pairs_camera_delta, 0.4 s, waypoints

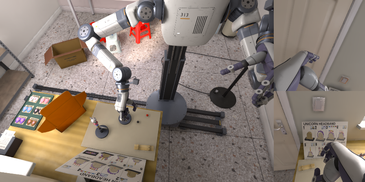R -25 127 813, 50 69 53, -57 72 -41, 25, tips 17 19 107, 17 75 107, 6 43 74, -10 41 65, -21 39 59. L 275 -20 420, -78 58 22, -27 -64 72, 96, tips 15 12 123, 21 -106 124, 4 -106 125, -13 -107 122, -28 -104 102. Base. Camera 1032, -5 -54 -84

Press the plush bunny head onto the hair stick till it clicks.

R: position x=-3 y=-11 z=-6 rotation rx=+0.4 ry=+0.9 rz=+2.5 grip=-1 thumb thumb_x=+0 thumb_y=+0 thumb_z=+0 index index_x=+0 index_y=+0 index_z=+0 middle middle_x=+0 middle_y=+0 middle_z=+0 ring ring_x=+0 ring_y=+0 ring_z=+0 little little_x=+0 little_y=+0 little_z=+0 | L: position x=+0 y=-1 z=+0 middle middle_x=+0 middle_y=+0 middle_z=+0 | base forward=+0 left=+0 turn_left=+0.0
